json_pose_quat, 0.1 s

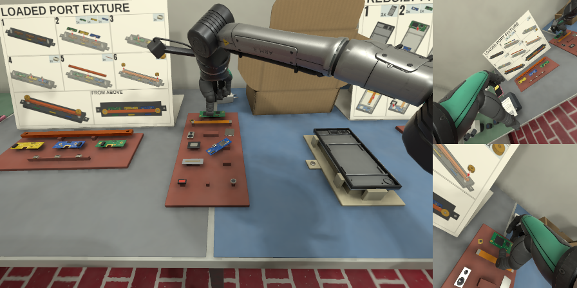R 740 59 29, -4 0 -100, 100 4 -4, 25, tips 16 19 107, 16 75 108, 6 44 74, -10 40 66, -21 39 60. L 394 473 334, 0 0 -100, -100 0 0, 96, tips 15 12 123, 21 -106 124, 4 -106 125, -13 -107 122, -28 -104 102. Base. Head 4 14. Camera 283 7 284, 78 7 -63, 6 -100 -3
{"right": {"position": [0.740, 0.059, 0.029], "rotation": [0.014, -0.693, -0.721, 0.012], "gripper": 0.025, "thumb": [0.016, 0.019, 0.107], "index": [0.016, 0.075, 0.108], "middle": [0.006, 0.044, 0.074], "ring": [-0.010, 0.040, 0.066], "little": [-0.021, 0.039, 0.060]}, "left": {"position": [0.394, 0.473, 0.334], "rotation": [0.001, 0.707, -0.707, 0.000], "gripper": 0.096, "thumb": [0.015, 0.012, 0.123], "index": [0.021, -0.106, 0.124], "middle": [0.004, -0.106, 0.125], "ring": [-0.013, -0.107, 0.122], "little": [-0.028, -0.104, 0.102]}, "base": [0.000, 0.000, 0.000], "head": [0.070, 0.244]}

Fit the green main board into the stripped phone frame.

{"right": {"position": [0.741, 0.059, 0.027], "middle": [0.006, 0.044, 0.075]}, "head": [0.072, 0.244]}
